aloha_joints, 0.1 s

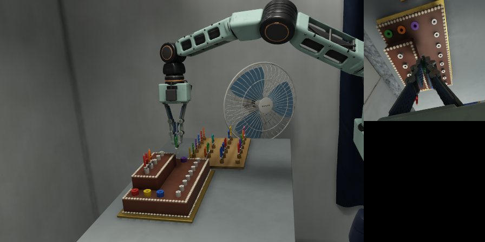R joints -22 56 -45 64 47 77 68, 660 49 168, 0 16 -99, -100 -1 0, 6. Torso joints 441. Base. Camera 302 1108 539, 29 -92 -27, -96 -28 -8
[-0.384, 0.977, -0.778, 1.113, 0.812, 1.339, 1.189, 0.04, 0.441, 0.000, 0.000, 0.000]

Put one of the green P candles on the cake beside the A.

[-0.345, 1.057, -0.753, 0.882, 0.824, 1.419, 1.311, 0.00, 0.441, 0.000, 0.000, 0.000]
